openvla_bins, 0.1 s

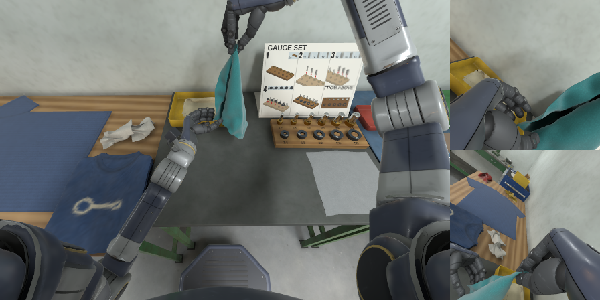R 19 -239 409, -30 52 80, -94 -31 -15, 0, tips 12 39 125, 17 49 125, 4 48 126, -13 47 122, -28 49 109. L -34 -106 558, 82 -41 41, 57 67 -48, 32, tips 15 -23 125, 21 -70 126, 4 -70 126, -12 -70 122, -28 -73 109. Base. Head 0 54. Camera 582, 0 -58 -81

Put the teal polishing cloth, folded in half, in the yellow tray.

128 128 128 128 128 128 0 128 128 128 128 128 128 128 128 128 128 128 128 128 128 128 128 127 129 128 128 128 66 128 125 127 128 130 128 128 129 127 128 130 128 128 130 128 128 128 128 128 128
